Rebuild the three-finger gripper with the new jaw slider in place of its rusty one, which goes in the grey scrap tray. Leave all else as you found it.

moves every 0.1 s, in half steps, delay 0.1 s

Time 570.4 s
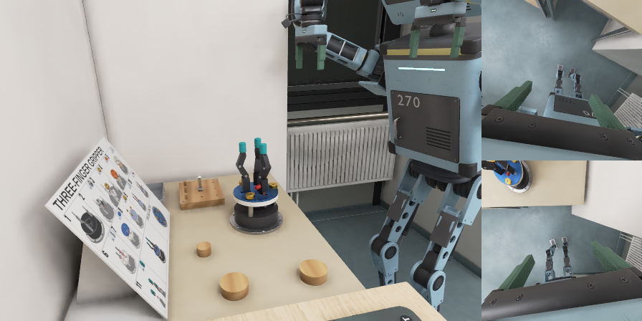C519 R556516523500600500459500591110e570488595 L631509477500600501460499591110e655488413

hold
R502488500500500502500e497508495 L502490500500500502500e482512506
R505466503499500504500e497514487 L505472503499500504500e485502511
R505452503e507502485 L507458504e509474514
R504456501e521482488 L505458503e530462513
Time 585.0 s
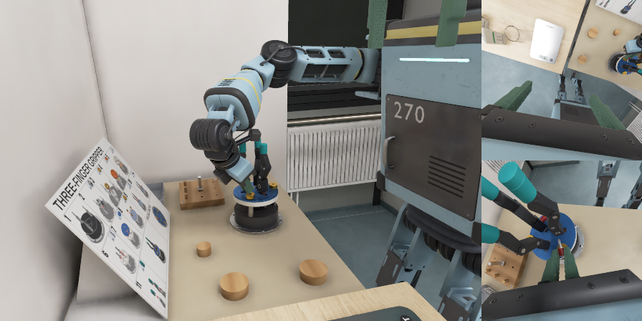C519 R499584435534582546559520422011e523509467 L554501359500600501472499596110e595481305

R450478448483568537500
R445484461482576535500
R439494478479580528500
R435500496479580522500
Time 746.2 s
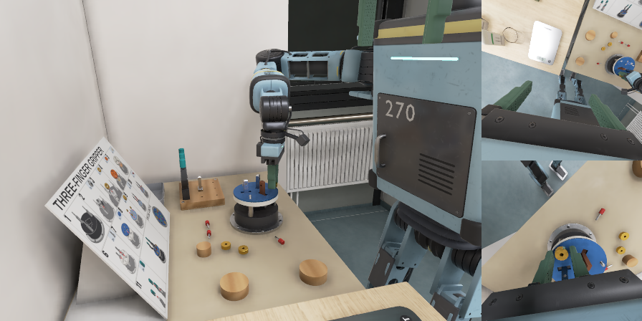C519 R519592455499600500455499411031e524513529 L551500361499600500471499596110e593481308

R500500500500618500500
R500500500498596500487
R500500500500510500500
R502500500500426500500e498490498
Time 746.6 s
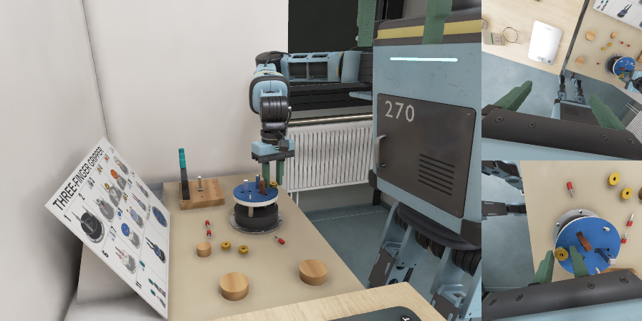C519 R519592455499600500407499462024e524515529 L551500361499600500470499596110e592481308

R500500500500390500500
R500500500500384500500
R500500500500384500500e500490498
R500500500502384500500
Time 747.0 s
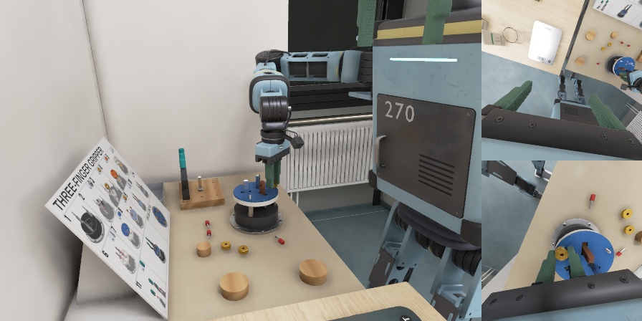C519 R519591455500600499462499408024e523513529 L551500361499600500470499596110e592481308

R500500500502386502500
R500500500500388500500e500492498
R500500500500386500500
R500500500500384500500
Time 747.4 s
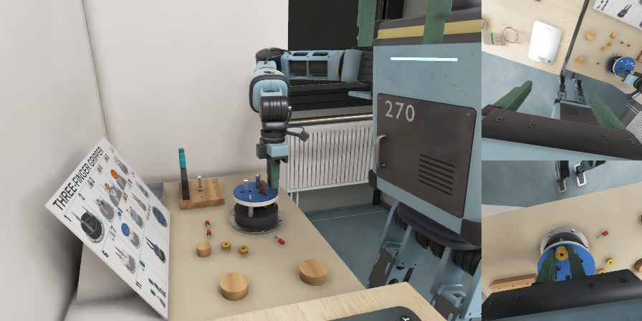C519 R519591455500600499545499411024e523511528 L551500361499600500471499596110e593481308

R500500500500386500500e498492498
R500500500502386502500
R500500500502386502500
R500500500500386500500e498492498
